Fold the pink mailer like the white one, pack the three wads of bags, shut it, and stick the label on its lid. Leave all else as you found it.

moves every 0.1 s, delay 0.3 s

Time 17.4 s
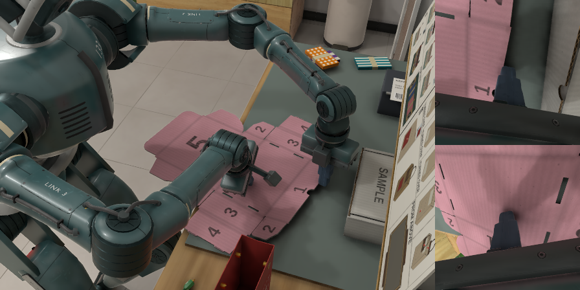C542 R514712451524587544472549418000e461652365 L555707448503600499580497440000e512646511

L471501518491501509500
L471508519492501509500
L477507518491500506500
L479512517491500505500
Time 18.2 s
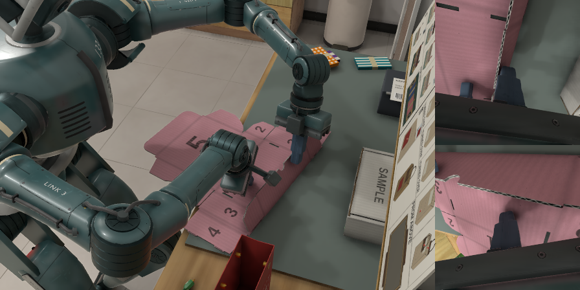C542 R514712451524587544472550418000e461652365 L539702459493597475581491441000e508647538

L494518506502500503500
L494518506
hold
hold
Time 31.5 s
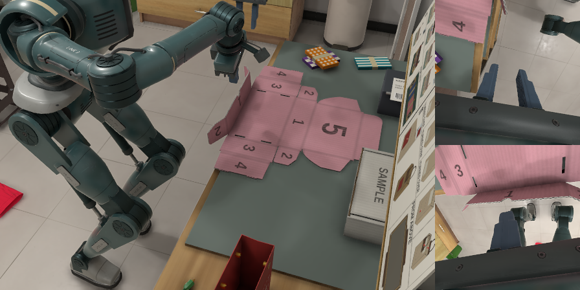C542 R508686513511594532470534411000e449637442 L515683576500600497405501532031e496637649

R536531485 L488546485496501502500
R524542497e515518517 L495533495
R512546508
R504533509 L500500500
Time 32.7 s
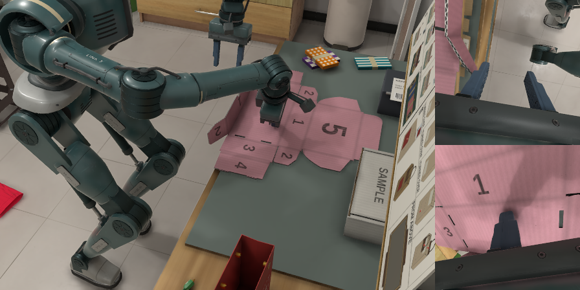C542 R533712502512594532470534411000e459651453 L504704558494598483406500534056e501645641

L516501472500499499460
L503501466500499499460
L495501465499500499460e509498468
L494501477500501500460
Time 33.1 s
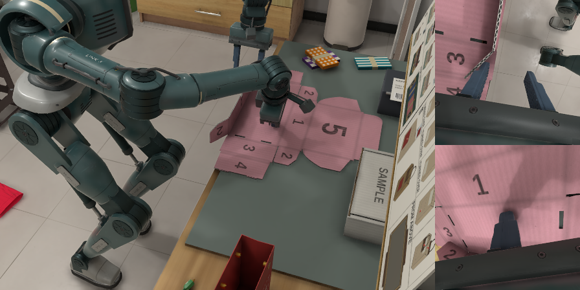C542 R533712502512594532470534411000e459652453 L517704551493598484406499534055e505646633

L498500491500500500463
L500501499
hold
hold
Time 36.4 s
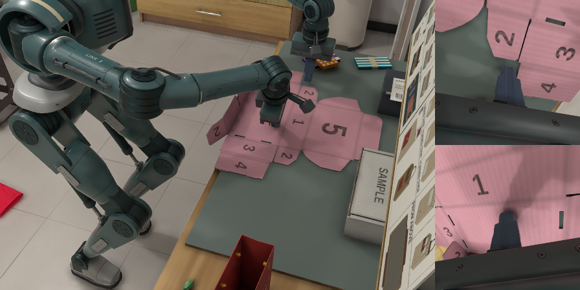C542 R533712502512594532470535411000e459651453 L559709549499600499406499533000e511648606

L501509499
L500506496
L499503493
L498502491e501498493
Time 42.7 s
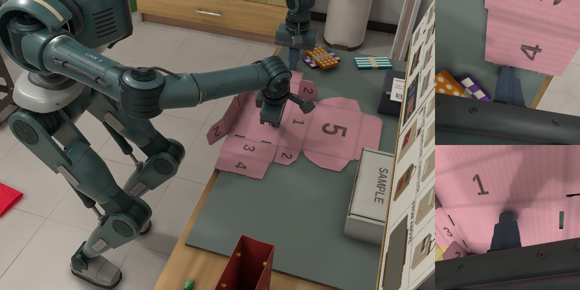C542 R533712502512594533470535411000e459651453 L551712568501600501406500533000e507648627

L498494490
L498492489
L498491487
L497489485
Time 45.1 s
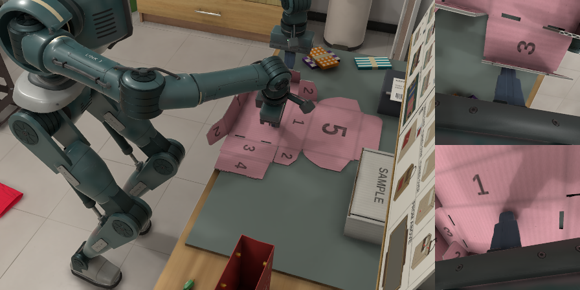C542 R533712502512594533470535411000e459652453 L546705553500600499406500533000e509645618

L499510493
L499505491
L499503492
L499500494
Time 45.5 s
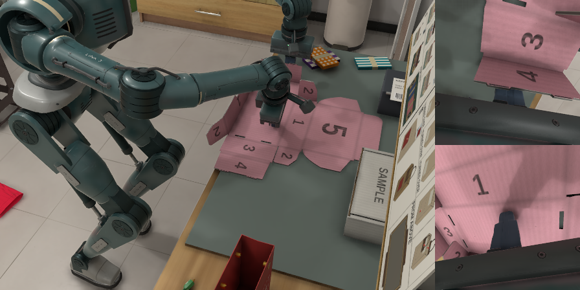C542 R533712502512594533470535411000e459651453 L546711555500600499406500533000e509647620

L499497494
L499493493
L499490492
L498486489
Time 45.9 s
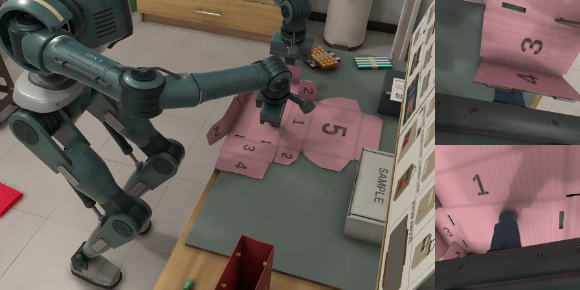C542 R533712502512594533470535411000e459651453 L546711554500600501406500533000e509648618

L496484485
L494483477
L491484470
L489488464e502493479
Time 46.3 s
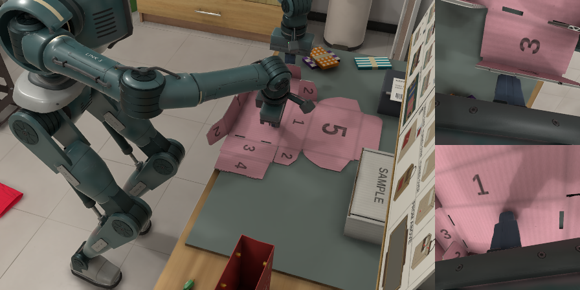C542 R533712502512594532470535411000e459651453 L546706553500600501406500533000e509646618

R500516501 L489497464e502496477
L493507475e501500484
L498512489e501504492
L501514498
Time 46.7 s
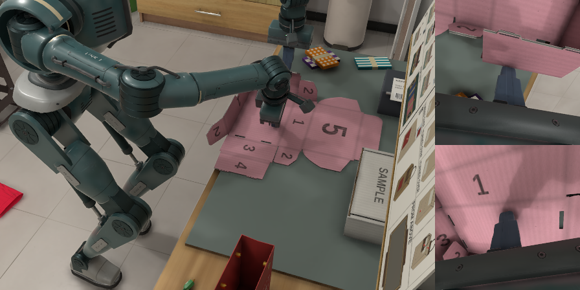C542 R533712502512594532470535411000e459651453 L542696544501600501406501533000e510641612

hold
L502512500
L501502502
R499514500 L501491504
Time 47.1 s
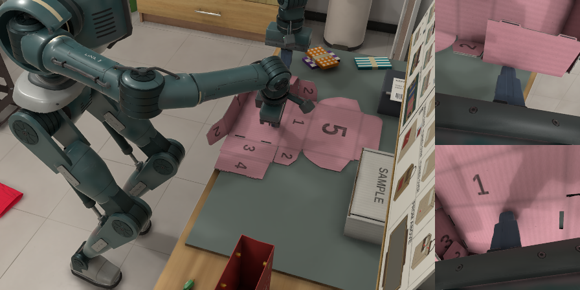C542 R533712502513594533470535411000e459652453 L541695539500600499406501534000e510640608

R499502500 L501479504
R496487499499500501540 L501474503500497500500
R480472492500500501540 L498485495496480501500
R462462484500500500540 L495497486492463502500e499499505
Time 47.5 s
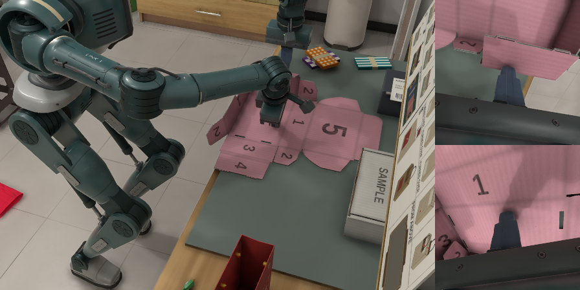C542 R533712502512594533470535411000e459651453 L541693540500600500406500534000e510640609

R451463480500500500540 L494504482490454503500e500502505
R449468482501503501540 L494505481490452503500e500503505
R454479488503519507500 L494506482490452503500e500505506
R460490493505535514500 L495506482490452502500e500504505
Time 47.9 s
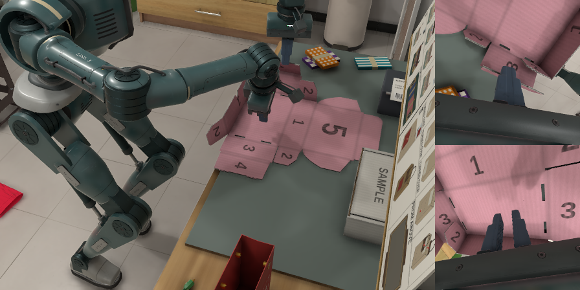C542 R523700498512594532469534411020e453646445 L540688537499600492400499498000e510637610

R464497496507545518500 L495507483489452502500e500501504
R464501497507548518500 L495509484489454503500
R464502498507549518500 L494516483491462503500
R464503498507549519500e471495486 L493525481494471502500
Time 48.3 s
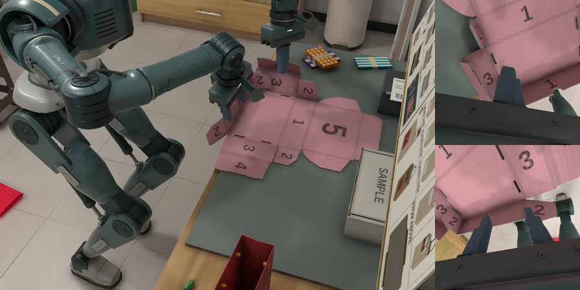C542 R504692493511594533438533429055e438640432 L538690530507597479425491435000e510638612

R467504499507549518500e474496489 L493537482497484501500
R469509499507546517500e476499491 L495543485
R477526499505533512500 L497533492
R485539499503517507500 L499517497
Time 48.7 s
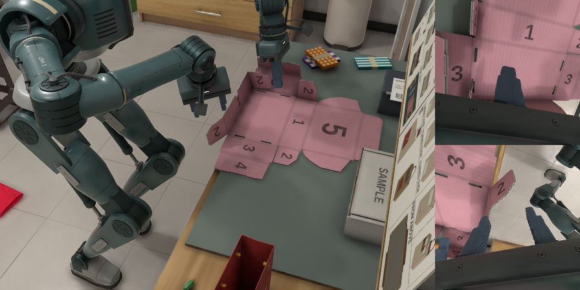C542 R489693492512593535402515492055e427638426 L535698522516595473465480408000e510641611

R492530500501506503500 L500509500
R500512499 L500508500
R515502495500500500500 L500509501
R530500491 L500512501
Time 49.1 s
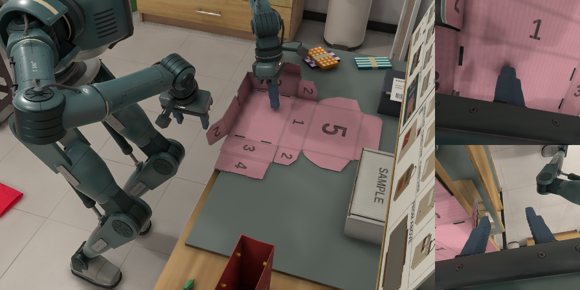C542 R481705492512593536405500533055e419641423 L534709519516595473467479408000e510647607

R538501488 L500513501
R538501490
R535501500e524498511
R531501512500500500460
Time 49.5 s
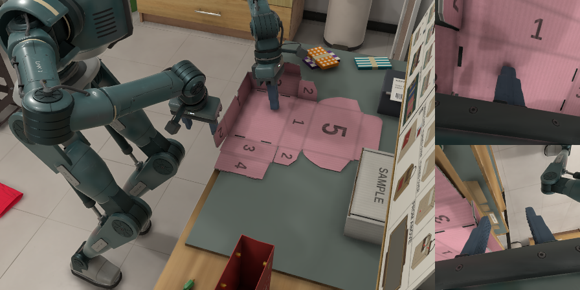C542 R488705489512593536406500533055e423642424 L534710519517595472467479408000e510648607

R524500524500500500460
R517501530500500499460
R509501522500500499460
R503501509
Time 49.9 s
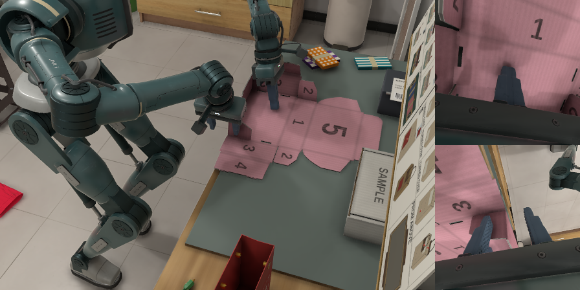C542 R502706491512593536405499533045e433642429 L534710519517595472467479408000e510648607

hold
hold
hold
R499500500500500501500
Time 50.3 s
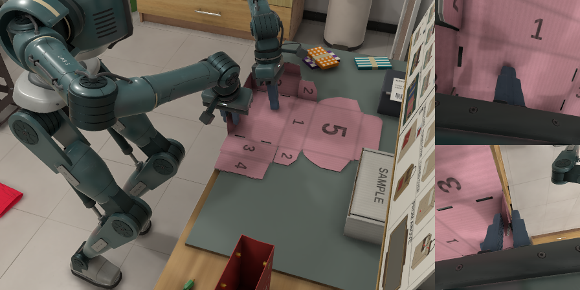C542 R505706499512593536405500533010e440642433 L534710519517595472467479408000e510648607

hold
hold
R499500500500499501538 L500513501
R499499499 L500514501
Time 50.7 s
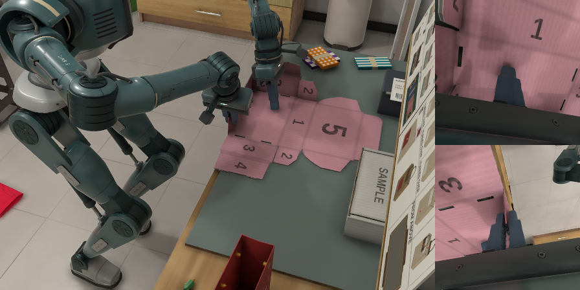C542 R505706498513593535406501534007e440642433 L534710519517595472467479408000e510648607

R500489495
R501479492
R501473491
R502476488499500501463
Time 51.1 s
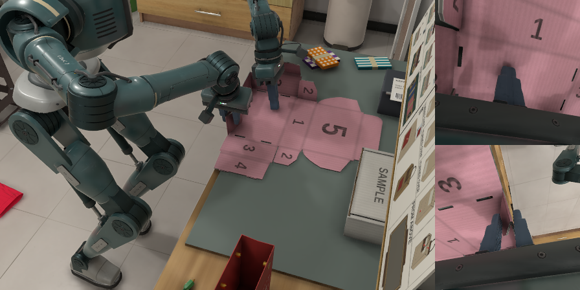C542 R505705498513593535406500533023e440642433 L534710519517595472467479408000e510648607

R514488475493500503500
R526502462485500506500e518487515
R532509456481500507500
R533510456481499507500
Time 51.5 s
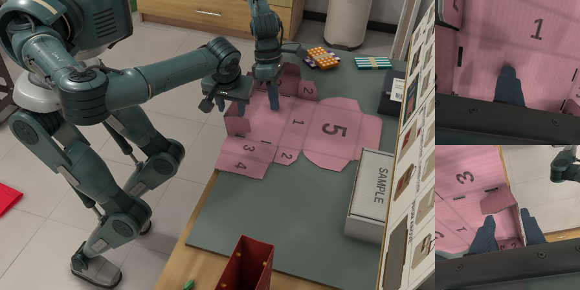C542 R505694494512593534406500533036e438638432 L534710519517595472467479408000e510648607

R534516458484500506500
R534523462488500504500
R533532468493500502500
R531536475
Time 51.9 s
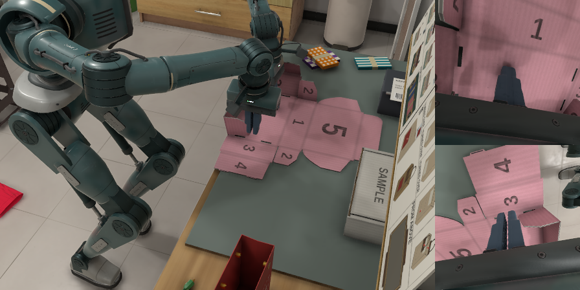C542 R518697475503600509406500533000e447634440 L534710519517595472467479408000e510648607

R520527485
R509514494
R503508499
R502509500
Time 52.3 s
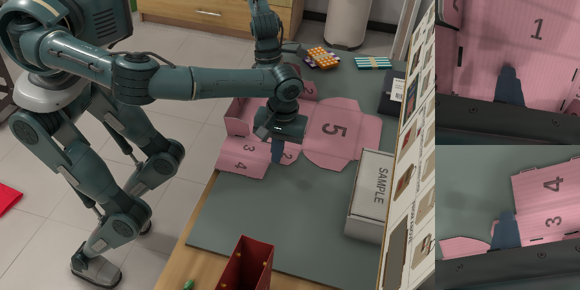C542 R531709463499600501406499533000e457641450 L534710519517595472467479408000e510648607

R501509500
R501508500
R502506502
R503504505
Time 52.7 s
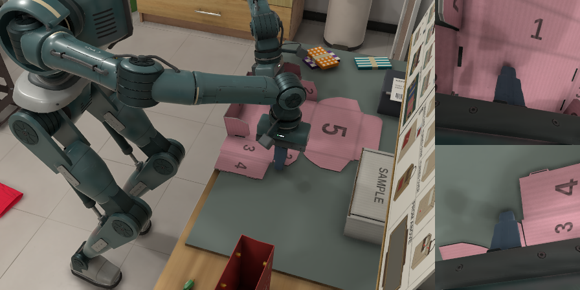C542 R532712463500600501406500533000e459644452 L534710519517595472467479408000e510648607

R504504508
R505504510
R504504509
L500514500
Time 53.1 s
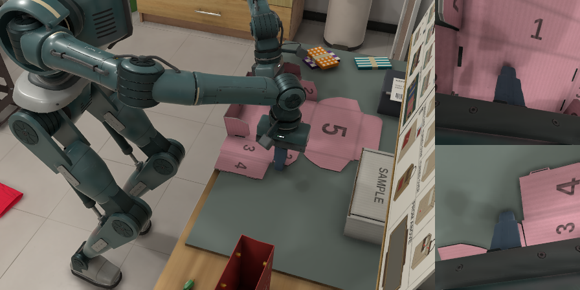C542 R532713464500600500406500533000e459645452 L534710519517595472467479408000e510648607

hold
hold
R504503509 L500515500
R504501509 L500516500
R504500509
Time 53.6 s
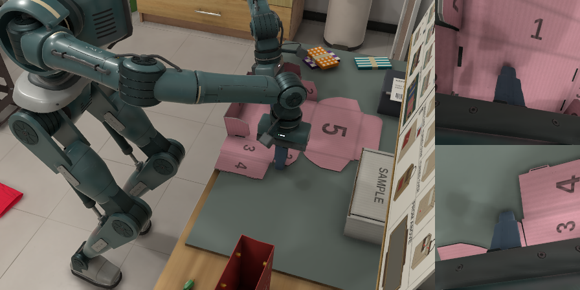C542 R532713464500600499406500534000e460645453 L534710519517595473467479408000e510648607

R504498510
R504496510
R504495511
R505493512
R505492513
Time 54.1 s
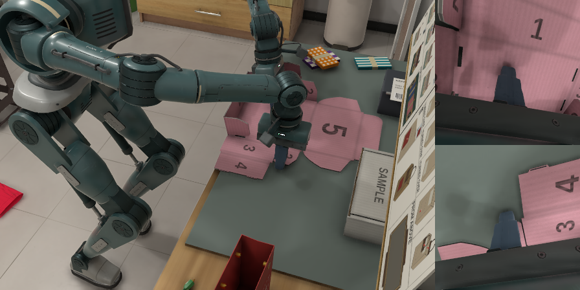C542 R532712464499600498406500534000e460644454 L534710519517595473467479408000e510648607

R505490514
R506490516503499499500
R508490521508499498500
R509491525514499496500
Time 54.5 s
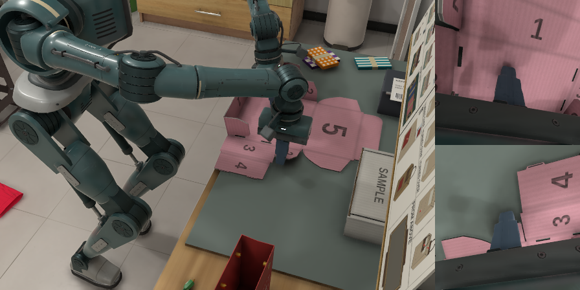C542 R532708465499600498406500534000e460643454 L534710519517595473467479408000e510648607

R510494526516500495500
R510495523516500495500
R510499524516500495500
R510505523515500495500
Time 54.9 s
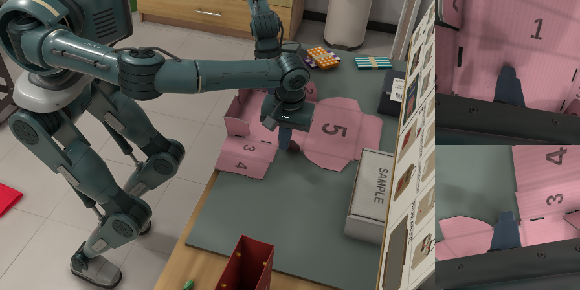C542 R535703472503599510406500533000e460641454 L534710519517595472467479408000e510648607

R509512522515500495500
R508516518514500495500
R506518512509500497500
R504517507
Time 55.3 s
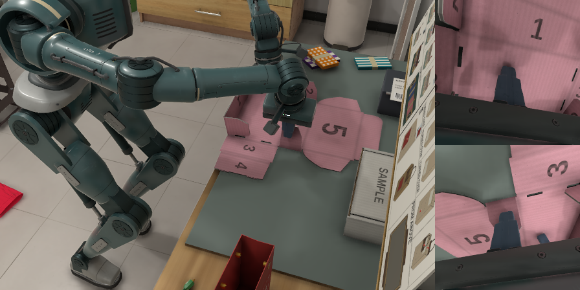C542 R538703482511594531405500533000e459645452 L534710519517595472467479408000e510648607

R502513504
R502508501
R501506500
R501506499
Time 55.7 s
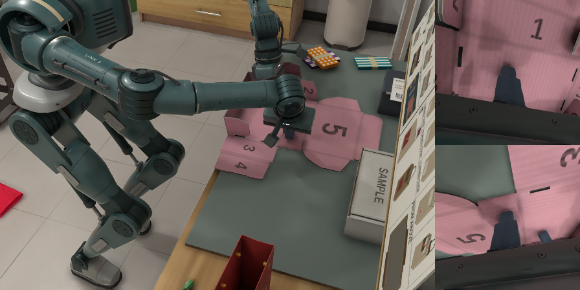C542 R540709487514590542405500533000e459652452 L534710519517595472467479408000e510648607

R501506499
R501507499
hold
hold
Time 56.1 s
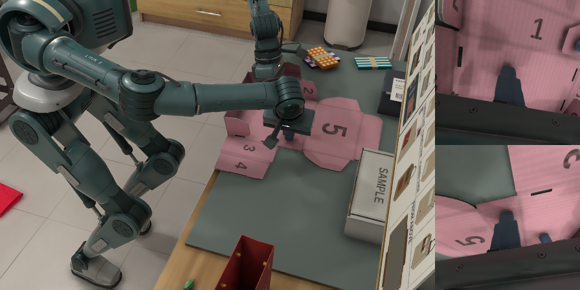C542 R540710488515590541405500533000e459653453 L534710519517595472467479408000e510648607

R498483494
R494462488498500501500e493474487
R486457478490500503500
R476471467481500507500
R470489459473500510500
R468503454471500511500
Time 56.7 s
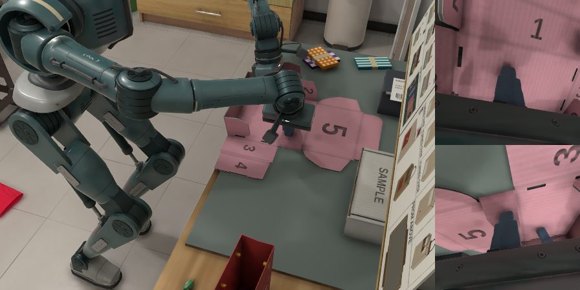C542 R539703485514590541406500533000e458648450 L534710519517595472467479408000e510648607

R468517455480500508500
R469528457492500504500
R470534460
R473534464
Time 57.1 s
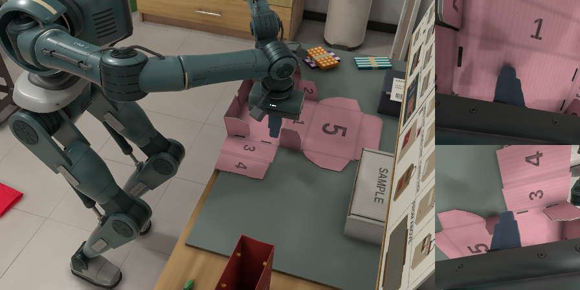C542 R527695470503600507406501533000e453636446 L534710519517595472467479408000e510648607

R483524478
R495512492
R501507500
R502508500
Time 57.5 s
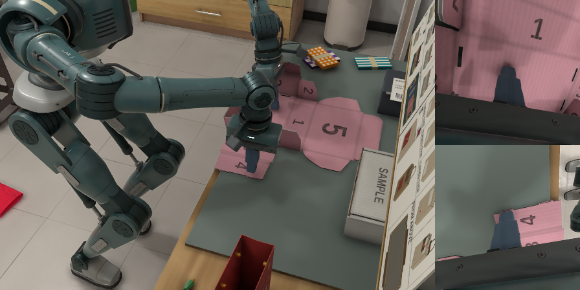C542 R513707453500600500406500533000e442639435 L534710519517595472467479408000e510648607

R502508500e503499502
R502508500
R503505503
R503503505
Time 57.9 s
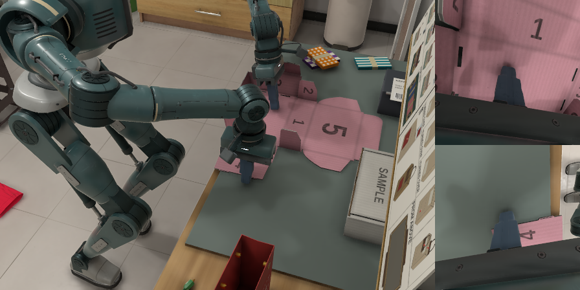C542 R512711451500600500406500533000e441641434 L534710519517595472467479408000e510648607

R504502508
R504502508
hold
hold
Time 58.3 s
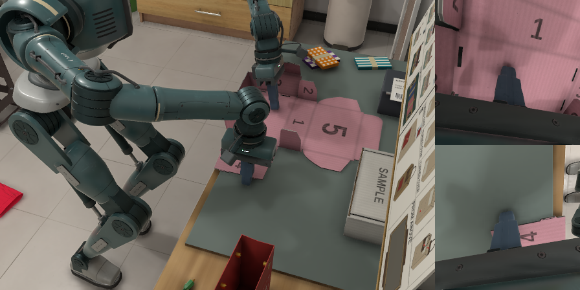C542 R512713452500600500406500533000e442641435 L534710519517595472467479408000e510648607

R504501506
R504501507
R504500508
R504498508
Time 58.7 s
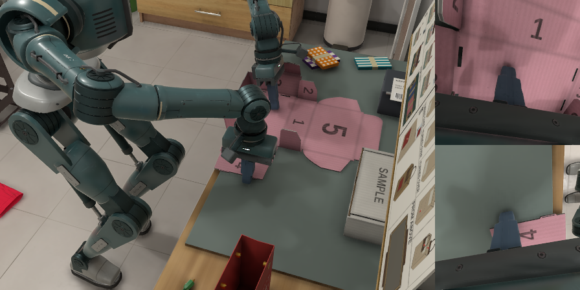C542 R512713453500600499406500533000e443641435 L534710519517595472467479408000e510648607

R505496508
R505494509
R505492510
R506490511
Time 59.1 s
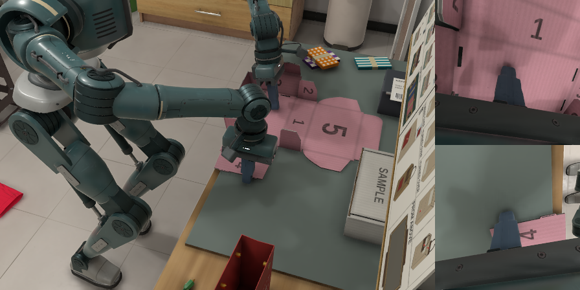C542 R512712453499600498406500533000e443640435 L534710519517595473467479408000e510648607

R506489514
R507489515
R509489521
R511490526
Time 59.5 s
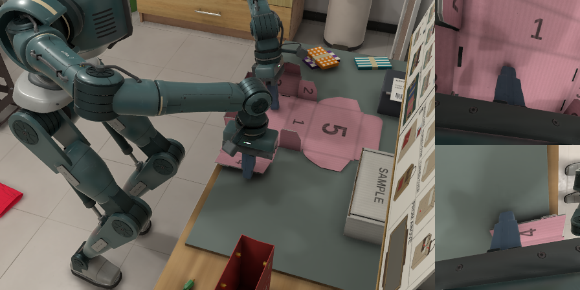C542 R513708454499600498406500533000e443639436 L534710519517595473467479408000e510648607

R510493526
R510496523
R509500522
R509506521
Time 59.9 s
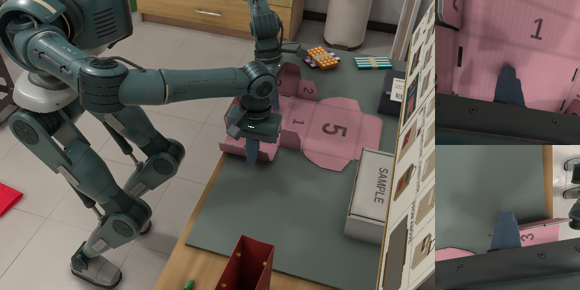C542 R516703461500600500405500533000e445636438 L534710519517595472467479408000e510648607

R508511520
R508514519
R507517517
R506521516
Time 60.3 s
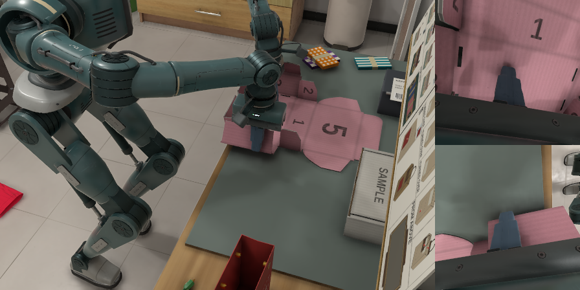C542 R519703469500600499406500533000e450636442 L534710519517595472467479408000e510648607

R504521512
R502519507
R499498491
R495487480
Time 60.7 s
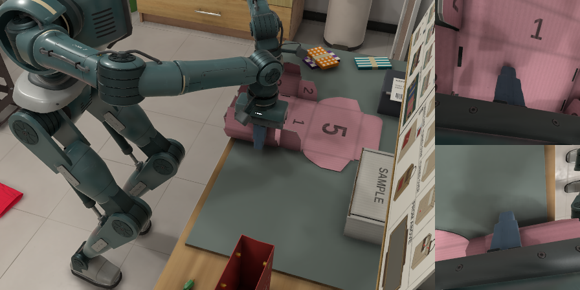C542 R520707475500600500406500533000e452638445 L534710519517595472467479408000e510648607

R493492474
R492506474
R495516482
R499519492e499503499
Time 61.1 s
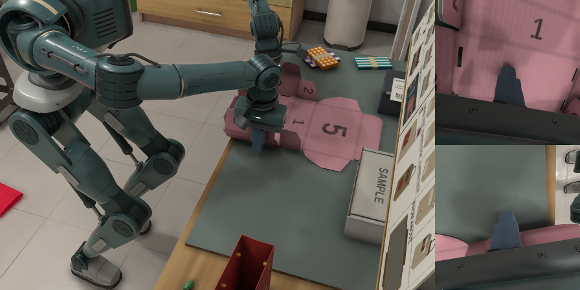C542 R519706471500600500406500533000e451638443 L534710519517595472467479408000e510648607

R503515502e503502503
R504509507
R504505509
R504503507
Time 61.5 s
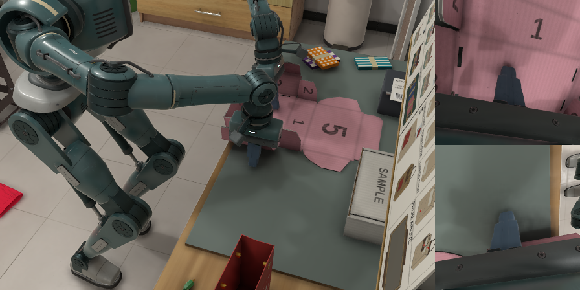C542 R517711465500600500406500533000e448640440 L534710519517595472467479408000e510648607

R503500503
R502498501
R502494501
R502492502
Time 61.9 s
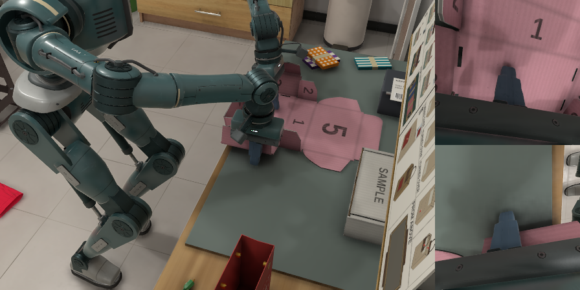C542 R518712468500600500406500533000e450640441 L534710519517595472467479408000e510648607

R503488505
R504485508
R507482514506500498500
R509484520511500496500
